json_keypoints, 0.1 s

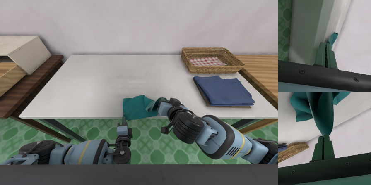R 483 -127 137, 86 11 -50, 3 96 27, 2. L 436 86 10, 94 10 -32, 32 3 95, 2. Base. Head 0 50. Camera 192 0 544, 64 0 -77, 0 -100 0
{"right": {"points": [380.1, -140.5, 197.2, 482.8, -137.1, 134.3, 483.3, -116.3, 140.1]}, "left": {"points": [323.3, 74.3, 49.2, 439.7, 86.6, 20.7, 432.6, 85.9, -0.1]}, "base": [0.0, 0.0, 0.000], "head": [-0.002, 0.872]}

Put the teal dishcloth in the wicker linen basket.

{"right": {"points": [379.9, -140.6, 197.3, 482.6, -136.5, 134.6, 483.2, -117.2, 140.0]}, "left": {"points": [328.8, 75.8, 76.2, 442.5, 86.8, 38.1, 434.5, 86.0, 19.6]}}
